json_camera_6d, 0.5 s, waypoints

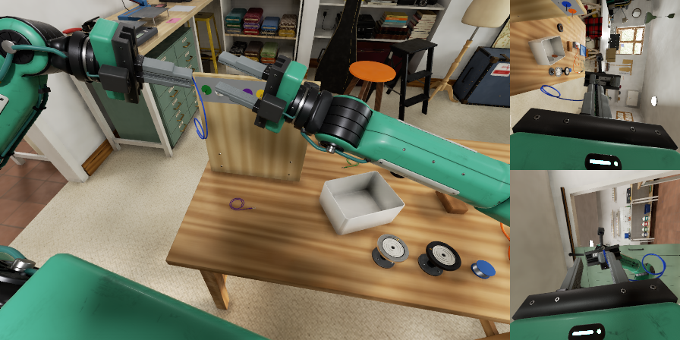R -49 -158 388, -92 -40 3, -23 57 79, 44. L -118 -154 390, 96 10 26, 28 -51 -82, 3. Camera 684, 0 -68 -73
{"right": {"position": [-0.049, -0.158, 0.388], "rotation": [0.334, -0.713, 0.617, -0.225, 0.575, 0.787], "gripper": 0.044}, "left": {"position": [-0.118, -0.154, 0.390], "rotation": [-0.048, -0.854, 0.517, 0.275, -0.509, -0.815], "gripper": 0.003}}

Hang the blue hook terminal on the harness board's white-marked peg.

{"right": {"position": [0.032, -0.129, 0.377], "rotation": [0.340, -0.714, 0.612, -0.225, 0.570, 0.790], "gripper": 0.044}, "left": {"position": [-0.127, -0.147, 0.443], "rotation": [-0.114, -0.937, 0.330, 0.517, -0.340, -0.786], "gripper": 0.000}}
